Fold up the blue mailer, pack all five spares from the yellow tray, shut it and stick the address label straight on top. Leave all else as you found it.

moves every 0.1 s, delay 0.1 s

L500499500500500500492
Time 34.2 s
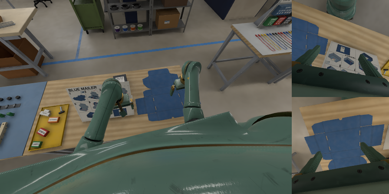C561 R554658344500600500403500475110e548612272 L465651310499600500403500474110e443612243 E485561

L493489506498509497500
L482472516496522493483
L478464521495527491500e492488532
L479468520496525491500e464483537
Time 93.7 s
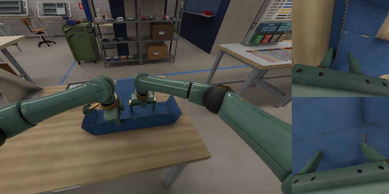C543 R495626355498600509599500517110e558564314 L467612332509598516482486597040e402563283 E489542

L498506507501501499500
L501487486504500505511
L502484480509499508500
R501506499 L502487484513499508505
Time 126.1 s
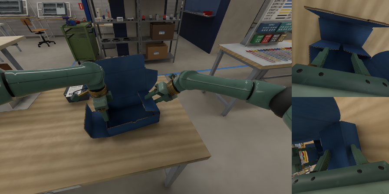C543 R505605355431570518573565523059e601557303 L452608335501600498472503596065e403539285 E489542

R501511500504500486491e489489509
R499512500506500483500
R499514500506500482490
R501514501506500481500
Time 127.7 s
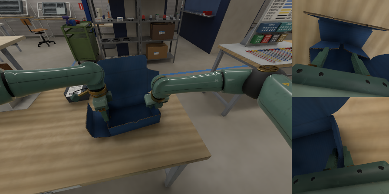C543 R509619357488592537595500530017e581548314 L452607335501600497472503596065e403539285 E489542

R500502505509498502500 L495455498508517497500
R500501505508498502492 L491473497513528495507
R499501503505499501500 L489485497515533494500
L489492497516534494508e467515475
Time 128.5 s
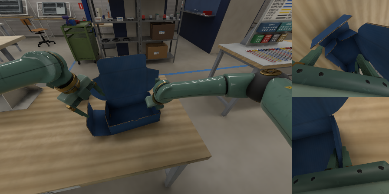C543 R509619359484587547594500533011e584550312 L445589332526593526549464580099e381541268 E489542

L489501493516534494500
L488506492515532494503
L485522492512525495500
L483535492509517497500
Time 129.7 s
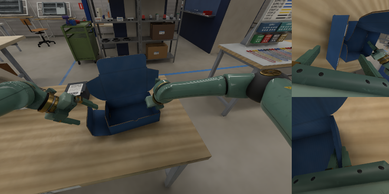C543 R509619359484587547595500533009e584550312 L435600327552580529577441526110e370557249 E489542

L503505502
L509515507e506504510
L514523510
L515525511500500501500
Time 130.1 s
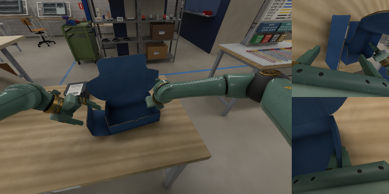C543 R509619359484587547595500533009e584550312 L438604329552580528577441526110e371558251 E489542

L516522510
L517516510
L516510508
L511502505
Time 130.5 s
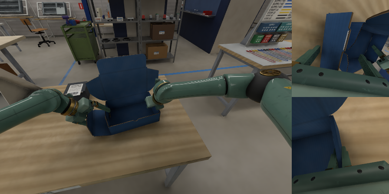C543 R509619359484587547595500533009e584550312 L445613334551581528577442526110e376563257 E489542

L506497503500499502500
L505495502499499506500
L509493502498499511500
L514492504498499516500
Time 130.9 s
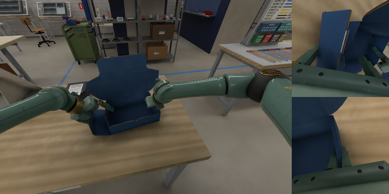C543 R509619359484587547595500533009e584550312 L447612335548583528579446527110e379563261 E489542

L517492505498499519500
L518491507500498517500
L517489509504497510500
L515487511510497500500
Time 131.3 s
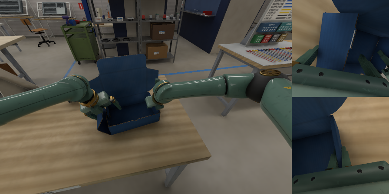C543 R509619359484587547595500532009e584550312 L455608338523593528590469531110e388556273 E489542

L512486510514496491500
L507487507514496484500
L504488505513497481500
L502489504512497480500
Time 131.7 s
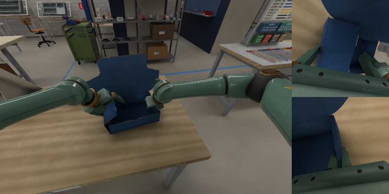C543 R509619359484587547595500532009e584550312 L459603342534582546582450529110e386558272 E489542

L498494503510498484474
L493503500506499491500
L493508497502500496461
L492511497
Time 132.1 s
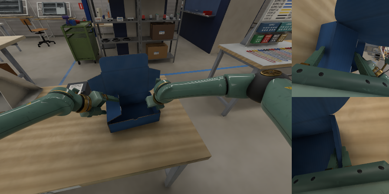C543 R510619359484587548595500532010e584550312 L456602343546569556571434524071e380565262 E489542

L497510498499501501500
L500510499497501508500
L502511500495500513495
L502511500495500515500
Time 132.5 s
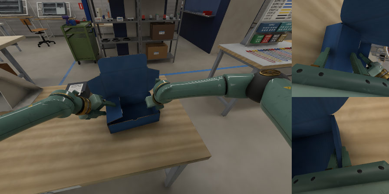C543 R510619359485586548595499532009e584550312 L454607342541574553576440525054e380565262 E489542

L502513500495500516492
L500514500494500516500
L501515500494500515490
L499514499494500515500
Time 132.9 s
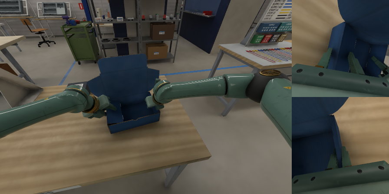C543 R510619359485586548595499532009e584550312 L454611342521586547587462530037e385562270 E489542

L500515498494500515490
L497514498495500515500
L498513499495501515490
L496512499494500515490
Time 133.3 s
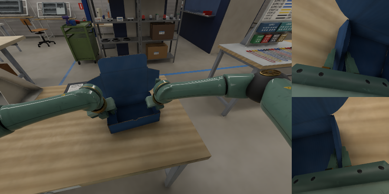C543 R509619359485586548595499532009e584550312 L453615341501591541594485532024e392559277 E489542

L496512499495500512500
L497511499497501506495
hold
hold
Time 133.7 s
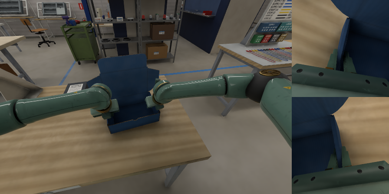C543 R509619359485586548595499532009e584550312 L452617341488593536595500532017e398557282 E489542

hold
hold
hold
hold
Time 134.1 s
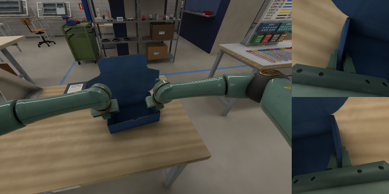C543 R509619359485586548595499532009e584550312 L452617341489593536595499532017e398557282 E489542

hold
hold
hold
hold
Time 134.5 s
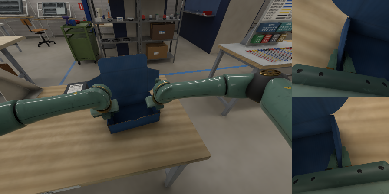C543 R509619359485586548595499532009e584550312 L452618341489593536595499532016e398557282 E489542

R499500502502500496500 L497504501502500506500
R500501505503500492510 L494504503505501512503
R501501507504501490500e484494505 L493504505506503514500
R503501507505502490500e483494505 L493505505506502513500
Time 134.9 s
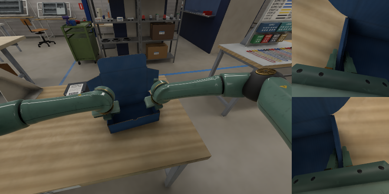C543 R509620360490586550595492531020e581550313 L451618342480589541595507530020e400557283 E489542

R502503504503501494500 L495506502504501509500
R502506503 L497509501e505501503
R501509503 L498512501
R501511503500500499495 L498514502499500502492
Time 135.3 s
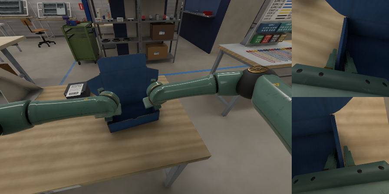C543 R510620362497585553594485530020e577549315 L450619344473584546595514529022e403557285 E489542

R501510503
R501509504 L499513502
hold
hold
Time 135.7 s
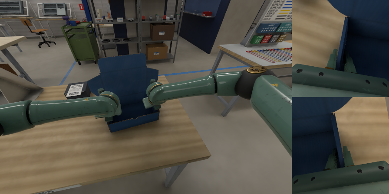C543 R509621362497585552594485530017e576549316 L450619344473585546594514530018e403557286 E489542

hold
R501512504 L500514503
R500515505501501499511 L500515503499501502514
L500515503499501502510
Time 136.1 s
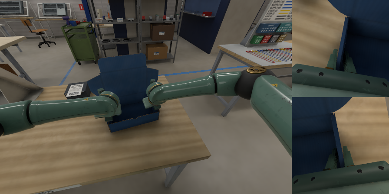C543 R509621363497585552594485530022e576549316 L450620344473585546594514530023e403557286 E489542

hold
R500512506 L498511504
L497512504
hold
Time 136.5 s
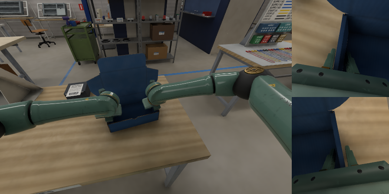C543 R509622362498586550594484530028e575550316 L450621344474586544595514528028e403558286 E489542

R499512507504500501500 L497512504
hold
hold
hold
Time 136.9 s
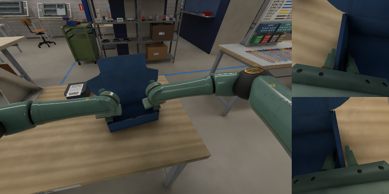C543 R509622362498586550594484531028e575550316 L450621344474586544595514527028e403558286 E489542

R500512507
L497511504503498502485
hold
hold
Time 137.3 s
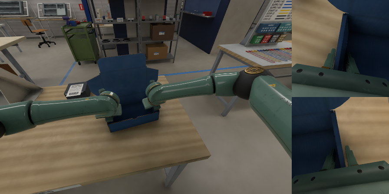C543 R509622362498586550594484531028e575550316 L450621344475587543595513528025e403558286 E489542

hold
hold
L499514505
L499515505
hold
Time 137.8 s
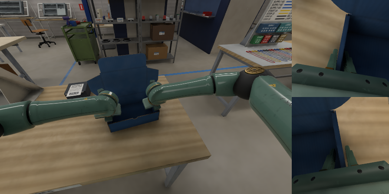C543 R509622362498586550594484531028e576550316 L450621344475587543595512529018e403558286 E489542

hold
L499511504
L498507503
L499506503
hold
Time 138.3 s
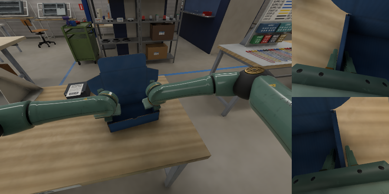C543 R509622362498586550594484532028e575550316 L450621344475586544595512530017e402558285 E489542

hold
L499509504
L499512505
L499514505
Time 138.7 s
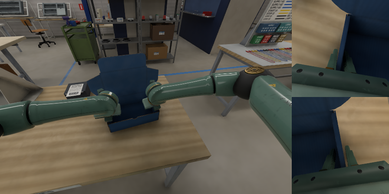C543 R509622362498586551594484531028e575550316 L449621344475586543595513530017e403558285 E489542

L499515505
L499516505
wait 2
L499509503502501504492
L498503501
L499502501
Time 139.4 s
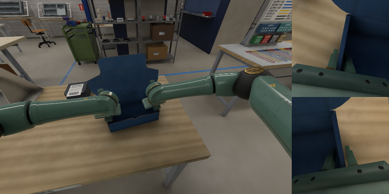C543 R509622362498586550594484531028e575550316 L449621344475586543595512530015e402558285 E489542

hold
hold
L500505503502501505508
L500508504
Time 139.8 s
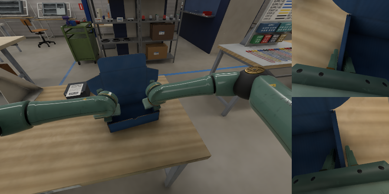C543 R509622362498586550594484531028e576549316 L449621343475587543595512530015e402558285 E489542

L500512505
L499515505
L499516505
hold
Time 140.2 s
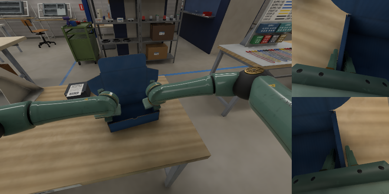C543 R509622363498586551594484531028e575550316 L449621344474586544594514530016e403558286 E489542

hold
L498516505502501503515
L498516505502501503503
L497515505
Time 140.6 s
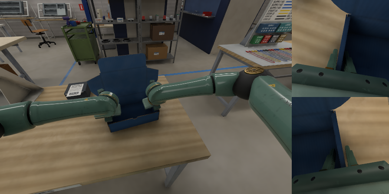C543 R509622362498586550594484531028e575550316 L449621344474586544595514530018e403558286 E489542

hold
hold
L497513505503499503500
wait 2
R500512506 L498513506503499503508
